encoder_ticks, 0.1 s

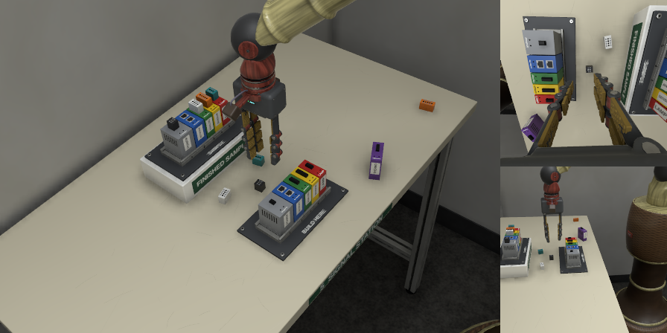R joints -15 35 23 69 0 52 111, 709 178 1000, 0 0 -100, 99 -11 0, 39. Torso joints 305. Camera 245 895 1842, 40 -57 -72, -86 -50 -8
1881,2448,2309,2838,2048,2643,3313,39,305

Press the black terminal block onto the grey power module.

1879,2493,2311,2808,2047,2618,3299,39,305
